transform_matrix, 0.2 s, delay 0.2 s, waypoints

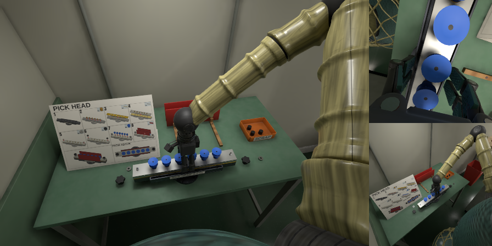R 526 -199 940, 0 1 -100, 98 -19 0, 72. Base. Head -22 44. Camera 127 -32 1576, 67 -27 -70, -38 -93 0
matrix: 0.191 0.982 -0.001 0.526 0.982 -0.191 0.007 -0.199 0.007 -0.002 -1.000 0.940; gripper: 0.072
base: 0.000 0.000 0.000
head: -0.384 0.768

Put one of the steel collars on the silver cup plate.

matrix: 0.199 0.980 -0.002 0.533 0.980 -0.199 0.002 -0.180 0.001 -0.003 -1.000 1.000; gripper: 0.066
